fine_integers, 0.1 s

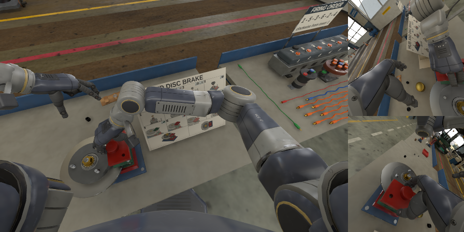R 281 211 173, 0 0 -100, -34 94 0, 67, tips 14 6 125, 23 88 126, 6 89 125, -10 43 56, -22 42 51. L 380 310 289, 0 0 -100, -71 71 0, 96, tips 14 9 124, 23 -102 125, 7 -102 125, -10 -40 66, -22 -39 60. Base. Head 0 57. Camera 103 3 655, 54 0 -84, 0 -100 0
28112,21104,17332,-5356,30953,-61,6722,1433,622,12460,2345,8835,12566,589,8854,12532,-1016,4256,5606,-2209,4212,5091,38026,31004,28895,-12010,29003,18,9600,1443,919,12386,2348,-10200,12540,664,-10213,12543,-991,-4018,6628,-2161,-3898,5957,0,0,0,16,9993

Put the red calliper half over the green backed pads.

28141,21231,17162,-5454,30859,-93,5238,1815,5625,11074,2149,6253,12270,537,6163,11929,-1027,4275,5593,-2157,4170,5119,38011,30988,28907,-12008,28996,12,9600,1447,917,12437,2336,-10182,12535,667,-10197,12544,-998,-3978,6607,-2094,-3928,5894,0,1,-3,12,9989
